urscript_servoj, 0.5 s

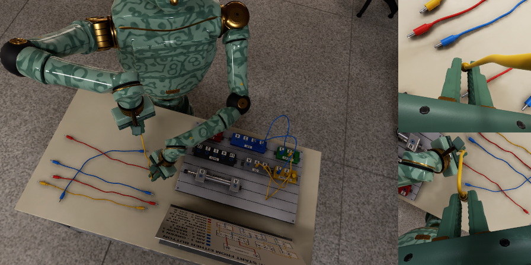R joints 135 40 -107 110 148 -102 82, 419 -164 1232, 11 3 -99, 26 -96 0, 10. L joints 65 1 -87 72 75 -62 21, 472 -146 889, 19 -48 -86, -93 -37 0, 10. Torso joints 389. Base. Camera 831 -144 2083, -39 17 -90, 23 97 9
servoj([2.3515, 0.7000, -1.8707, 1.9272, 2.5814, -1.7883, 1.4378]) # right
rq_move(231) # right
servoj([1.1300, 0.0142, -1.5100, 1.2576, 1.3107, -1.0780, 0.3666]) # left
rq_move(231) # left
set_torso([0.389])
set_base([0.000, 0.000, 0.0000])

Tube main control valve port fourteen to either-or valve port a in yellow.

servoj([2.2194, 0.6668, -1.8107, 2.0322, 2.3254, -1.6136, 1.3982]) # right
rq_move(255) # right
servoj([1.2674, 0.1906, -1.4184, 1.4605, 1.6433, -1.2518, 0.1291]) # left
rq_move(255) # left
set_base([0.000, 0.000, 0.0002])
